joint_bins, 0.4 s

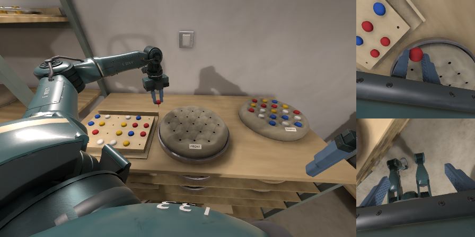R joints 119 44 -87 122 -60 98 -99, 323 -141 272, 0 0 -100, 0 -100 0, 110. L joints 106 70 -102 88 -85 94 -95, 458 444 154, -1 0 -100, 92 -39 -1, 26. Torso joints 357. Base. Head 36 40. Camera 98 51 474, 62 45 -64, 59 -80 0

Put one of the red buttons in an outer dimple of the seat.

128 128 128 128 128 128 128 255 115 74 133 86 134 122 140 1 128 128 128 128 128 128
